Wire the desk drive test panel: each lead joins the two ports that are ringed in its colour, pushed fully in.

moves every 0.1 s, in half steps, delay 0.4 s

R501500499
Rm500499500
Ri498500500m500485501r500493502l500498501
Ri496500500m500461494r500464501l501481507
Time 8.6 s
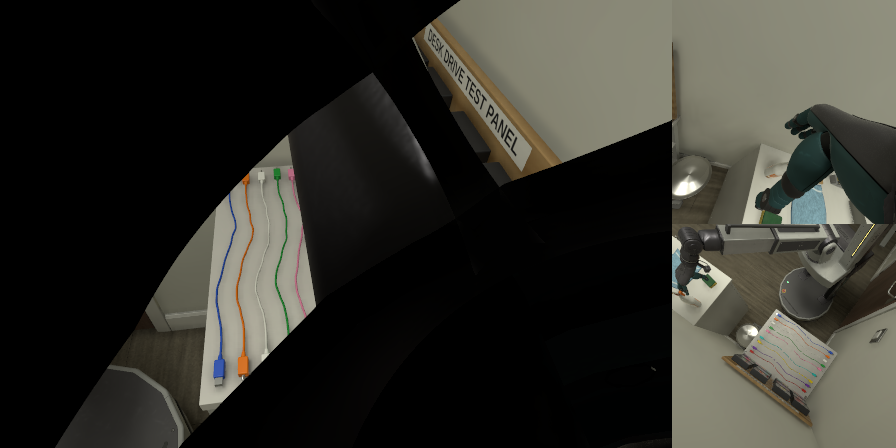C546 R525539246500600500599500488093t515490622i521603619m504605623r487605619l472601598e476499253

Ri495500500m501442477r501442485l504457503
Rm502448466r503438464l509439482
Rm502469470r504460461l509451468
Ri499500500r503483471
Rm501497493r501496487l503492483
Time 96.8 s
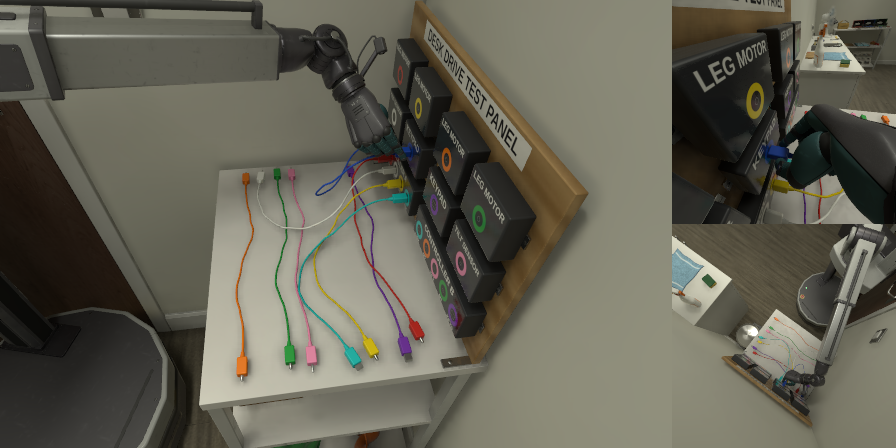C546 R538616410563577510509505401000t510536620i515566623m507533570r492529565l483531556e479573421

R455464514482476513500i499500500m500500507r499500503l499503506
R451464513480472514500t502500501i500499500m500500507r500501503l500502507
R451466510477472514500r500501503
R452470509476474516500m500501503r500501503l501501504
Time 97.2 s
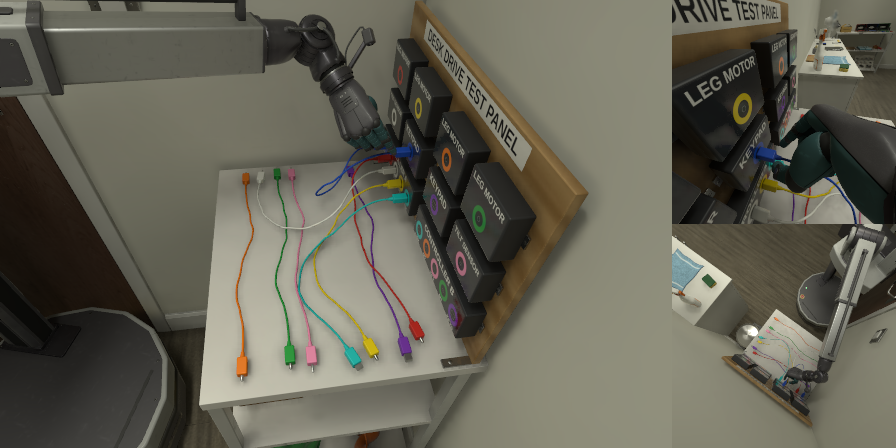C546 R532612409562578510512504401006t512530621i515568623m507533575r492529568l483530561e473570419

R456476507475474517500m500501502r499501503
R462482501476474516500m500501502r499501503l501501502
R467488496475474514500m500501502
R472494492473476516500m499501501r500500502
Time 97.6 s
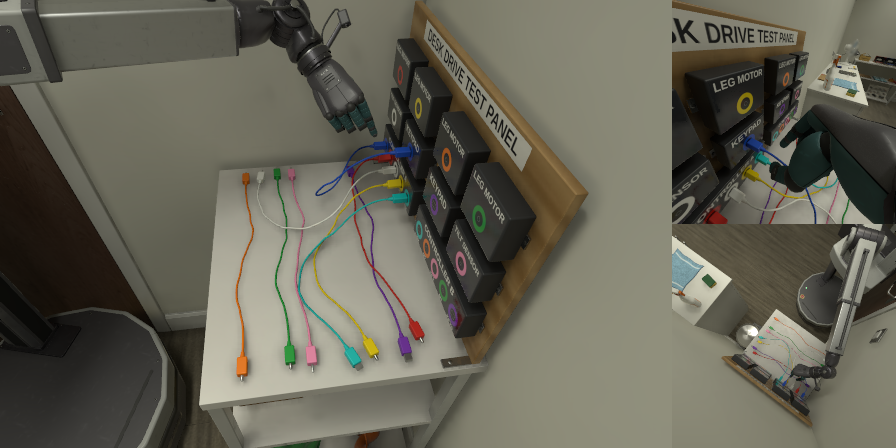C546 R520604413550586509533490406008t515528622i515568623m507533583r492530574l481532568e463563420

R479502487473478516500m499502501
R484508482473478516500
R490514473473476516500m500501501
R494520466473476516500
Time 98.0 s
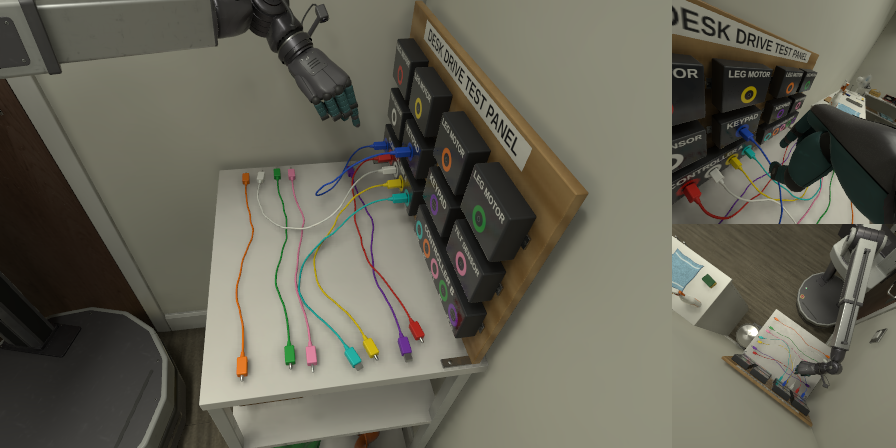C546 R513601413541591502550479416008t515528622i515568623m507534585r491531577l481533570e454559420

R499526459472476514500
R504530453472476514500
R510536445473476516500
R511538441475476514500
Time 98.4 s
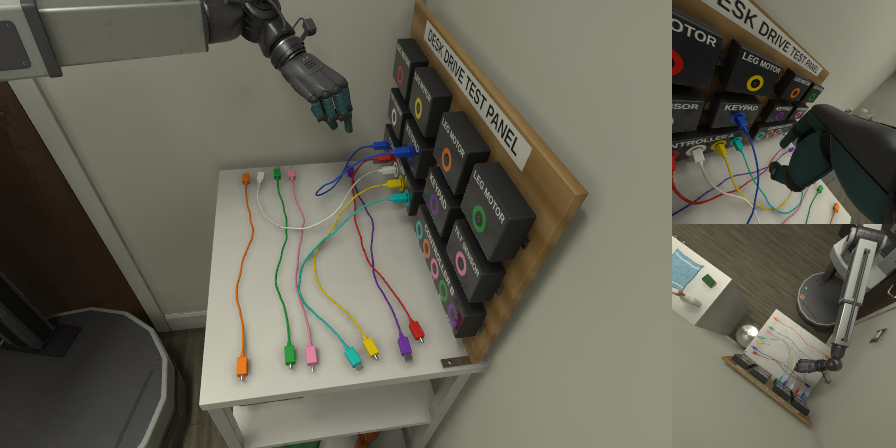C546 R508603408530595487568470433009t515528622i515568623m506536586r491531579l482533570e451560418

R511542435475474514500
R513544434475474514500
R513546431475474514500
R511546429476472513500
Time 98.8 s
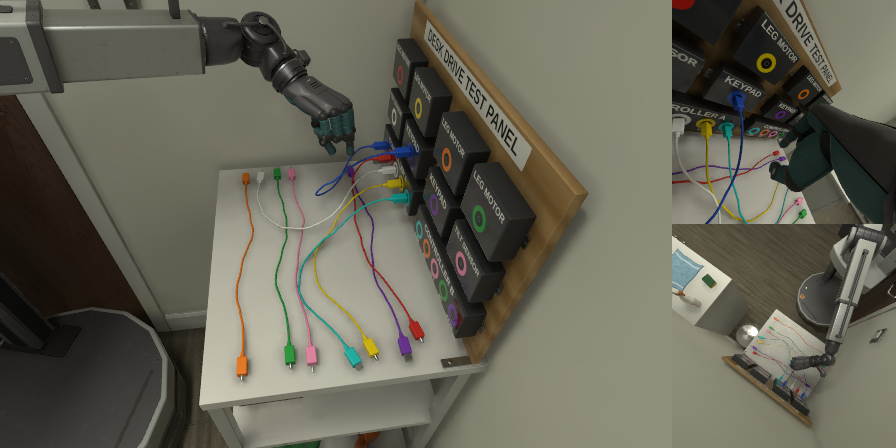C546 R509609398523593473582466453009t515528622i515568623m506536587r491531579l482533570e451566410

R510550428477472514500
R508550426477472514500
R510552428476472513500
R511552426476474513500
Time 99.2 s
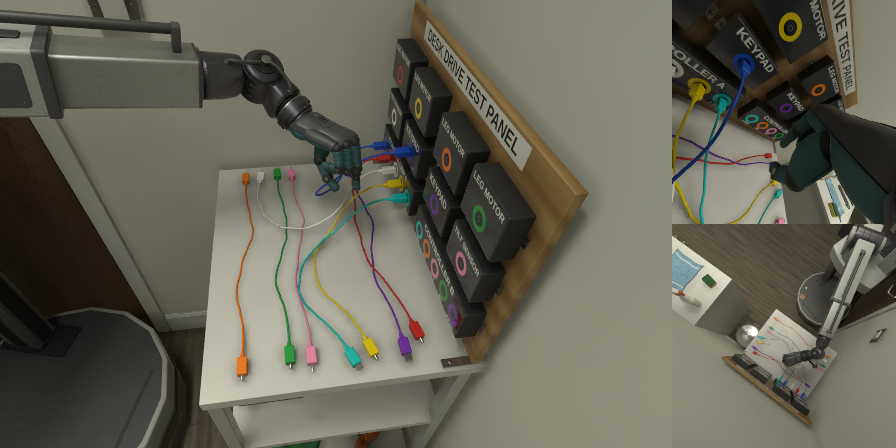C546 R511617385520590461591468473009t515528622i515568623m506536587r491531579l482533570e452575398

R511552426475474514500
R511554426475474514500
R511556426476472513500
R511556426476474513500
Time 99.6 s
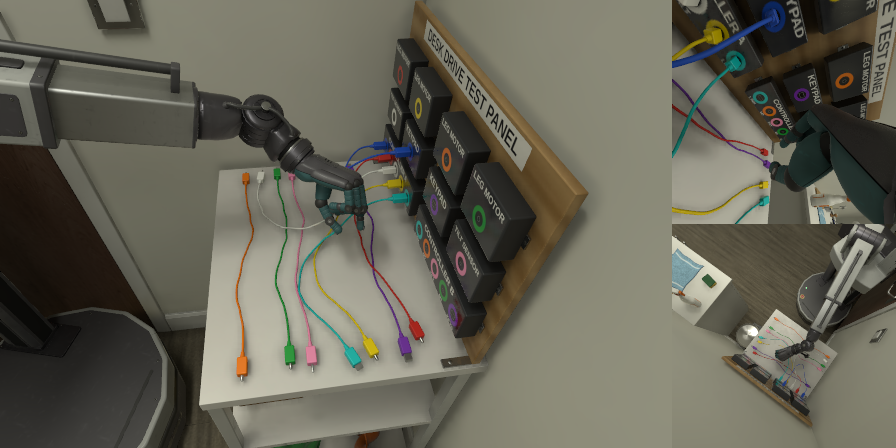C546 R513629368521583449597476501009t515528622i515568623m506536587r491531579l482533570e452584384

R513554428475474511500
R513554434476476510500
R511546443480480509500
R508534455484484507500
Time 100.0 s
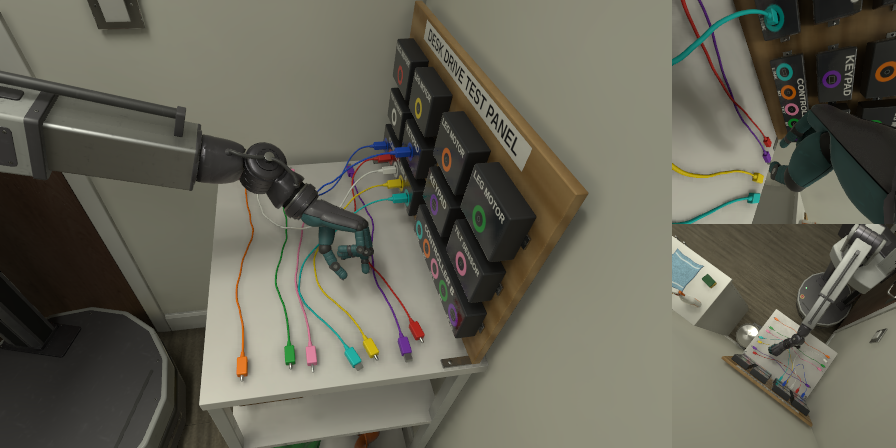C546 R515639354523576439597487521009t515528622i515568623m506536587r491531579l482533570e454593371

R504520473490490504500
hold
hold
hold
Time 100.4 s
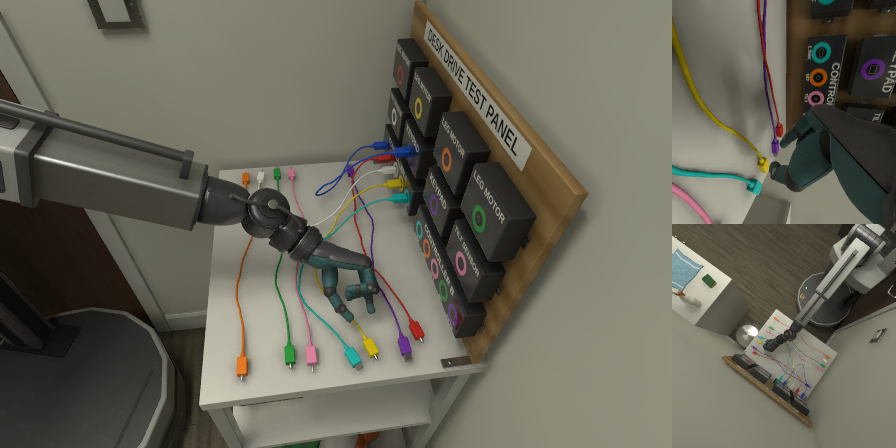C546 R518651339530566431592500540009t515528622i515568623m506536587r491531579l482533570e456603359

hold
R507504484
R514510472501498499500
R517518469501496499500
R514522475500496500500
